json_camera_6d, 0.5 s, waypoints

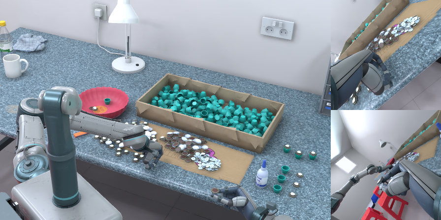R 155 263 1555, -100 -10 -2, 4 -58 81, 0, tips 21 39 122, 21 54 121, 6 30 92, -9 26 81, -17 28 72. L -44 208 1868, -2 85 53, -54 44 -72, 0, tips 18 -33 105, 20 -55 102, 7 -32 75, -8 -29 69, -17 -30 60. Camera 1186, 2 -84 -53
{"right": {"position": [0.155, 0.263, 1.555], "rotation": [0.090, -0.808, -0.582, 0.038, -0.581, 0.813], "gripper": 0.000, "thumb": [0.021, 0.039, 0.122], "index": [0.021, 0.054, 0.121], "middle": [0.006, 0.030, 0.092], "ring": [-0.009, 0.026, 0.081], "little": [-0.017, 0.028, 0.072]}, "left": {"position": [-0.044, 0.208, 1.868], "rotation": [0.845, 0.296, -0.446, -0.535, 0.439, -0.722], "gripper": 0.000, "thumb": [0.018, -0.033, 0.105], "index": [0.020, -0.055, 0.102], "middle": [0.007, -0.032, 0.075], "ring": [-0.008, -0.029, 0.069], "little": [-0.017, -0.030, 0.060]}}

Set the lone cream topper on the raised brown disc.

{"right": {"position": [0.155, 0.263, 1.555], "rotation": [0.090, -0.807, -0.583, 0.038, -0.582, 0.812], "gripper": 0.000, "thumb": [0.021, 0.039, 0.122], "index": [0.021, 0.054, 0.120], "middle": [0.006, 0.030, 0.091], "ring": [-0.009, 0.026, 0.080], "little": [-0.016, 0.028, 0.072]}, "left": {"position": [-0.043, 0.189, 1.853], "rotation": [0.845, 0.296, -0.445, -0.535, 0.436, -0.724], "gripper": 0.000, "thumb": [0.018, -0.035, 0.102], "index": [0.020, -0.053, 0.101], "middle": [0.007, -0.033, 0.074], "ring": [-0.008, -0.029, 0.066], "little": [-0.016, -0.031, 0.059]}}
